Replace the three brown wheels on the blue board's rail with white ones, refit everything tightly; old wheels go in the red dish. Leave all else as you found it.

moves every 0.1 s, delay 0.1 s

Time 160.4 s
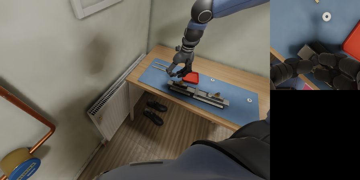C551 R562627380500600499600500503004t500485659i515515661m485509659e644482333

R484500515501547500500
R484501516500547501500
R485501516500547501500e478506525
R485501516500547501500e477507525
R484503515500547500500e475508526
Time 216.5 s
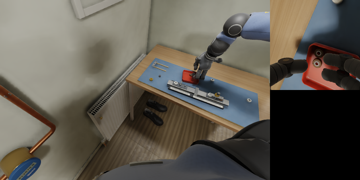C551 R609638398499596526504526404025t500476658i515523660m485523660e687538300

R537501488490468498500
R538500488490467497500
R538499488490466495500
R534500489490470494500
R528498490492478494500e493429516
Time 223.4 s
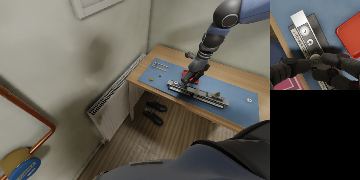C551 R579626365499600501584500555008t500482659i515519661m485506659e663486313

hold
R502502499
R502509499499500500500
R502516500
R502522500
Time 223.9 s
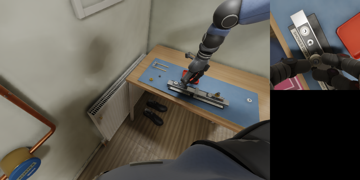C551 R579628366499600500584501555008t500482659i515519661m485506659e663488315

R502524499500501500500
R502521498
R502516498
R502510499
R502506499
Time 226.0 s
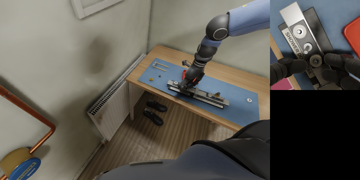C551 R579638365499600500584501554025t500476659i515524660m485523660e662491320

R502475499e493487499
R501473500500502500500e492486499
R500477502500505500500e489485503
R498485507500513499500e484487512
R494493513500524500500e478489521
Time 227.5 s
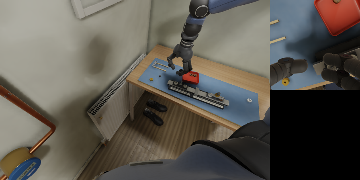C551 R564625391500600500546500411025t500476659i515523660m485523660e644484336

R485500524501549501500
R486500524500548501500
R486501524500548500500
R485501524500548500500e473510529
R485501524501549500500
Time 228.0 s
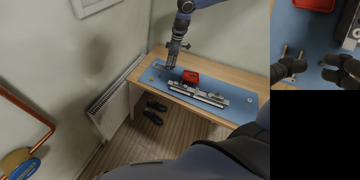C551 R555625404501600500460500408025t500476659i515523660m485523660e634487346

R486500525501548501500
R486502524501548501500
R486505523500548501500e474516527
R485512523500548500500e474522529
R485521524500548500500
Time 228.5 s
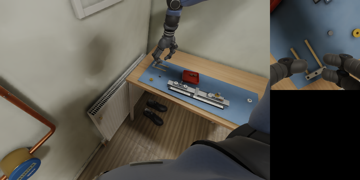C551 R547627417500600499404500473025t500476659i515523660m485523660e626493356

R486527524500546501500
R488526522501543501500
R491519516501534500500
R494509510501522500500
R497502505501512501500
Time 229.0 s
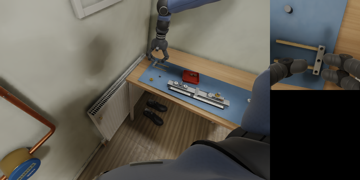C551 R539638428500600499412501548025t500476659i515523660m485523660e618503364

R499500500
hold
hold
hold
hold
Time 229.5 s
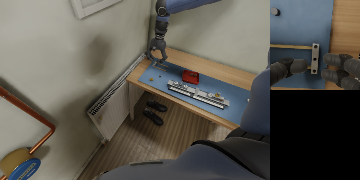C551 R539638429499600499414500551025t500476659i515523660m485523660e619503365

hold
R502501500
R502501500
hold
hold
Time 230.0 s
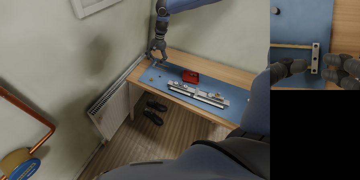C551 R539638429499600499414500551025t500476659i515523660m485523660e618503364

R501501499
R501505500
R501511500501500499500e485514513
R501515500e485515513
R501517500
R502514500
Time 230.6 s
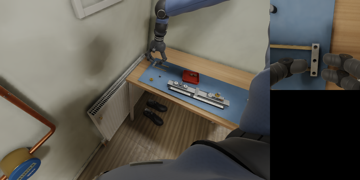C551 R539644430500600500414500551025t500476659i515523660m485523660e618507366

R502511499
R501507499
R501504499
R501502499
Rt500504500i500496500m500496500
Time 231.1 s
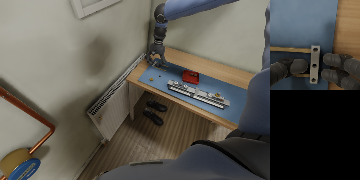C551 R539647429500600500414500551025t500476659i515523660m485523660e617508367

Ri500495500m500495500
Rt500504500i500495500
Rt500503500i500495500m500495500
Rt500503500i500495500m500495500
Rt500503500i500495500m500495500
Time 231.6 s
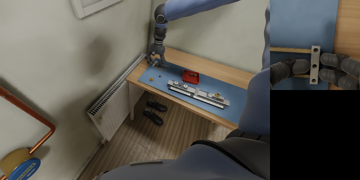C551 R539647430500600500414500551013t500481659i515516660m485516660e617508367

Rt500499500i500499500m500500499
Rt500502498i500498499m500498499
Rt500506496i500496497m500496497
Rt500509495i500494496m500494497
hold
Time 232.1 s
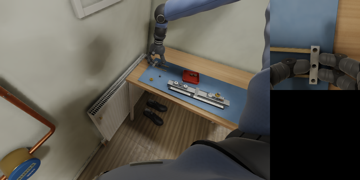C551 R539647429500600500414500551011t500482658i515515660m485515659e617508367

Ri500493497m500493497
hold
hold
hold
R501500499
R500499499
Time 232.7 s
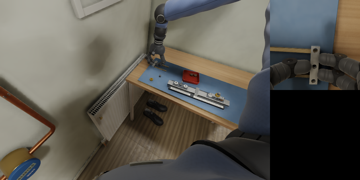C551 R539647429500600500414500551010t500482658i515514659m485514659e617508367

hold
R501500498
hold
hold
R501499499
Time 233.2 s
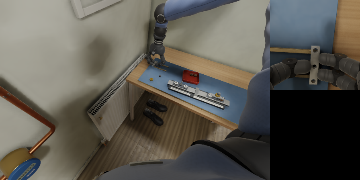C551 R539647429500600500414500551010t500482658i515515660m485514659e617508367

R501497499
R501490499
R502483499
R504472494500496500500
R508464487500490500500
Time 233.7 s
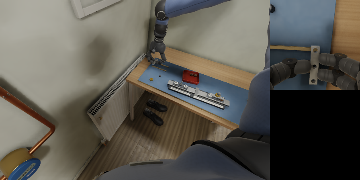C551 R540637427500600500412500548010t500482658i515514660m485514659e619504364

R515462474500481500500e511482487
R523466462499472500500
R529476452499463500500
R533486447499457499500
R534495444499456499500e530497475
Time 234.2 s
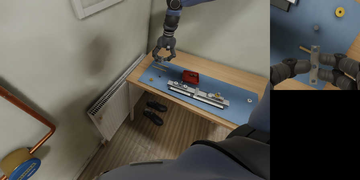C551 R552624406500600501401500488010t500482658i515514660m485514659e636494349

R534500444499455499500e532503475
R535502443499455499500e532506474
R534501444499456499500
R531501449498460499500
R526501456499466499500
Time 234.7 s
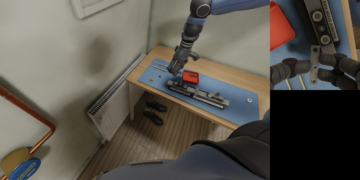C551 R568624377500600501438501422010t500482658i515514660m485514659e659498329

R519501469499476499500
R513501481499485500500
R508501491499493500500
R504501497499498499500
hold
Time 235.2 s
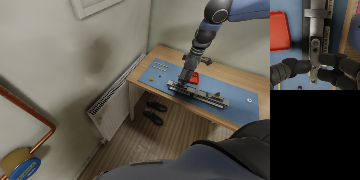C551 R572624371500600500454500411010t500482658i515514660m485514659e666502322

hold
R500506498e492500513
R500511498e491501515
R500515498499500501500
R500516499
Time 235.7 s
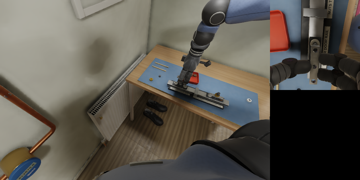C551 R572628370500600500454500411010t500482658i515514660m485514659e665504324

R501515499
R502511499
R502506499
R502504499
hold
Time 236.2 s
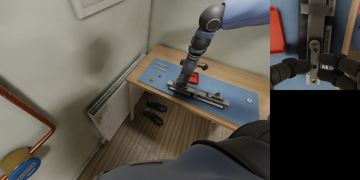C551 R572633370500600499454499411010t500482658i515514660m485514659e665505326

R501501499
Rt500507498i500492496m500493497
hold
R502501499
R502505499
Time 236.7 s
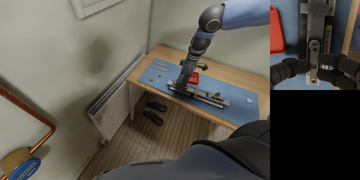C551 R572633370500600499454499411010t500482659i515514660m485514659e665505326

R502510499
R501512499
R501511500
R501508500
R502505499
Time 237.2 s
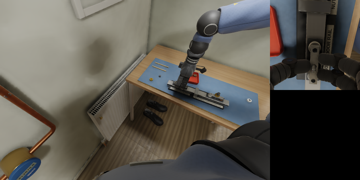C551 R572638370500600499454499411009t500482659i515514659m485514658e664506328

hold
hold
Rt500508495i500494496m500495499
hold
hold
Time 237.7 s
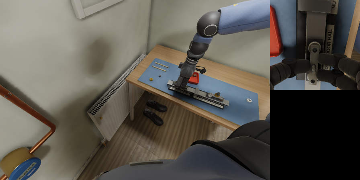C551 R572638370499600499454499411009t500482659i515514659m485513658e664507327

Rt500506497i500495498m500496500
Rt500502499i500498499m500499500
Rt500499500i500501500m500501500
Rt500498500i500502500m500502500
Rt500497500i500503500m500504501
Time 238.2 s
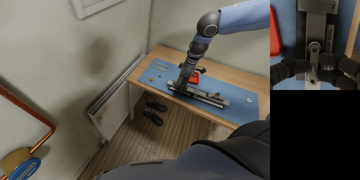C551 R572638370499600499454499411013t500479659i515515659m485514657e664507327

Rt500496500i500504500m500505501
Rt500495500i500506501m500508503
Rt500498500i500506501m500509504
Rm500505502
Rt500501500
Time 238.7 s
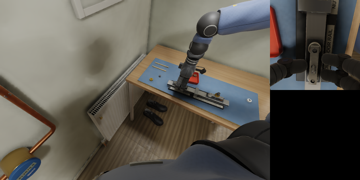C551 R572638370500600499454499411025t500475659i515522660m485523660e664507328

R501499499
R501495499
R502489499t500498500i500502500m500502500
R502479499
R500472500500499500500e493486501
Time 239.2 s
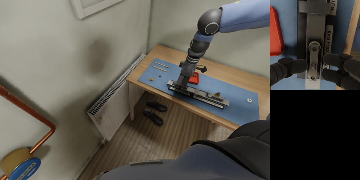C551 R572634370500600499454499411027t500474659i515524660m485524660e665505325

R495471502500494500500e488483506
R489477505500486500500
R477487510500474499500
R466496515500464500500
R458503519500456500500e445475546
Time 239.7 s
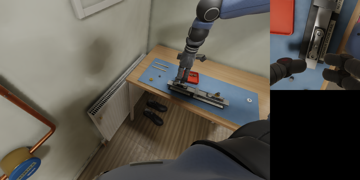C551 R560623375500600499496499400028t500474659i515524660m485525660e655494331

R455509520500451501500e442482547
R454520519500450501500e439491550
R455528520501451501500
R457530519501454502500
R461527517501458502500
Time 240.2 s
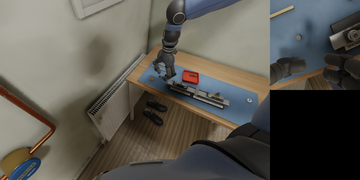C551 R538634385501600499569499428028t500474659i515524660m485525660e627488352

R472517512501469502500
R483508507501480501500e471505519
R493502503500490501500
R499501501500497501500
hold
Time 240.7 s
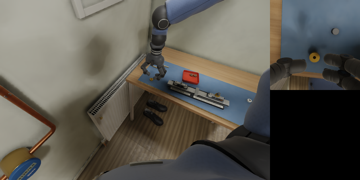C551 R530638389500600499589499455028t500474659i515524660m485525660e617488359

hold
R500506500
R500512500
R500516500501500500500
R501517499
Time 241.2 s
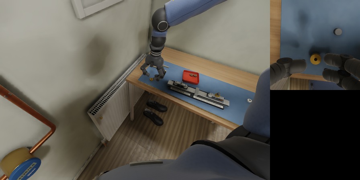C551 R529642389500600500589500455028t500474659i515524660m485525660e615491361

R501515499
R501512499
R501508499
R501504499
hold
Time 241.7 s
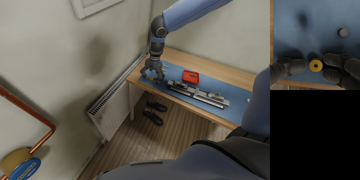C551 R529648389500600500589500455028t500474659i515524660m485525660e614493363

hold
Rt500506500i500495500m500495500
hold
R501501500i500495500m500495500
Rt500503500i500495500m500495500
Rt500503500i500495500m500495500
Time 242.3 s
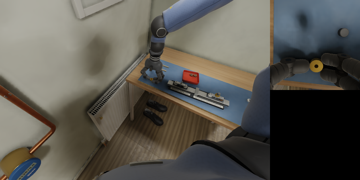C551 R529648389500600500589500455017t500480659i515519660m485519660e614494363

Ri500495500m500495500
Rt500499499i500499499m500500499
Rt500502497i500498498m500498498
Rt500505496i500496497m500496497
Rt500507496i500495497m500495497
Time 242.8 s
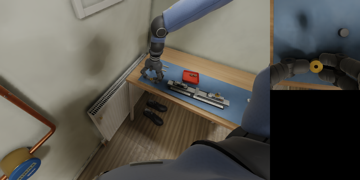C551 R529648389500600500589500455013t500481657i515516659m485516659e614494363

Rm500495498
Rt500506498i500495498m500494498
hold
Ri500494498
hold
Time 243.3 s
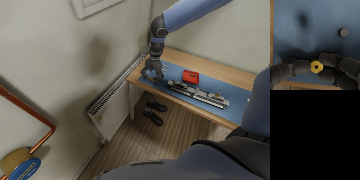C551 R529648389500600500589500455012t500482657i515515659m485516659e614494363

R502499499
R502498499
R501493499
R501487499
R504478498500497500500e498493497
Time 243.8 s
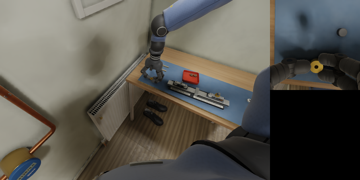C551 R529644389500600500589500455011t500481658i515515659m485516659e615491361

R509468496500492500500
R519462492500483500500
R532462487500471500500
R540471483500462500500e528486473
R544482482500458499500e528494476
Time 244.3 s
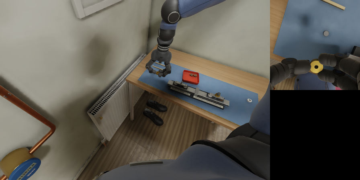C551 R541627384499600501600501493011t500481658i515515659m485516659e630482346

R545491482499458499500
R544497483499458499500
R543499482500459499500
R543500482500459499500e525507480
R542500482500460499500
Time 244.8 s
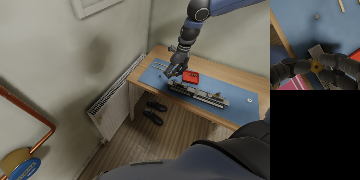C551 R565624374499600500571501570011t500481658i515515659m485516659e651484329

R535501486500468499500
R523501491500479499500
R512501496500489499500
hold
hold
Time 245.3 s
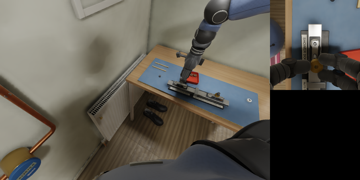C551 R572625371499600500549500587011t500481658i515515659m485516659e659488320

hold
hold
R502500499
R503500499
hold
hold
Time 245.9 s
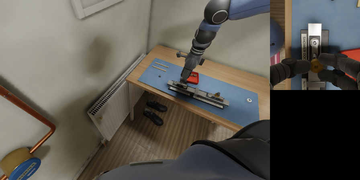C551 R573625371499600500550500587011t500481658i515515659m485516659e660488320

hold
R500502499
R500504499500499500500
R500507499
R499511498500499500500
R500513498
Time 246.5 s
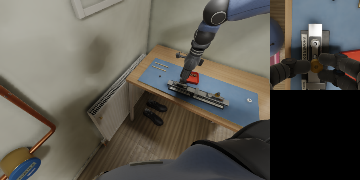C551 R572627371500600500549500587011t500481658i515515659m485516659e658488323

R501512499
R502508500500500500500
R502505499t500506498m500493497
hold
hold
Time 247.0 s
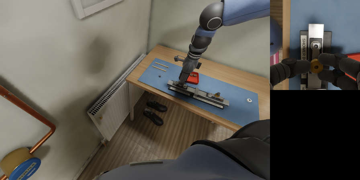C551 R572631370500600500548500588011t500482657i515515659m485515659e657489325

R502501499
R502499499
R502495498
R501490498
R501487499500501500500
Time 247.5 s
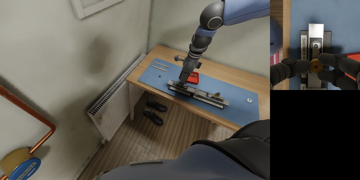C551 R572629370500600500548500588011t500481658i515515659m485515659e658488323

R502488500
R502493500500501500500
hold
hold
hold
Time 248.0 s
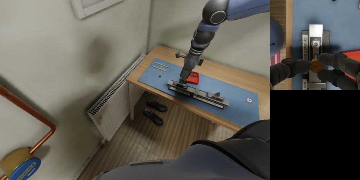C551 R572625370500600500549500587011t500481658i515515659m485515659e658487322

R502506499e491502514
R502511498500499500500
R502514498
R502513499
R501509500
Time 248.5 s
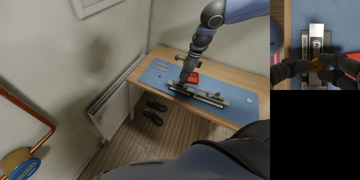C551 R572630370500600500549500587011t500481658i515515659m485515659e657489324

R501505499
hold
Rt500504498i500497499m500496498
hold
hold
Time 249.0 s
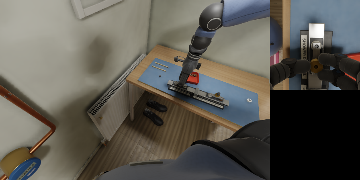C551 R572631370500600500549500587012t500481658i515515660m485515659e657490325

R502504499
R502508499
R502509500
R501508500
R501506499
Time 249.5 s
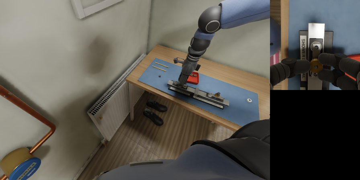C551 R572634370500600500549500587012t500481658i515515660m485515659e657491326

hold
Rt500505498
Ri500496498m500495497
Rt500506497m500494497
Rt500507497i500495498
R502501499500502500500m500493497
R501501500500512500500t500508496i500494497
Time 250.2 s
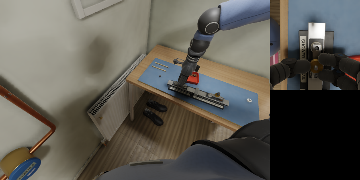C551 R572635370500600500551500586011t500481658i515514659m485515659e657491327

R501501500500524500500t500507497i500495498m500494497
R501501500500537500500t500506497i500497498
R501501500500546501500t500507497i500496498m500493497e494505510
R501501500500549500500t500508496i500495497
R502501500500550500500
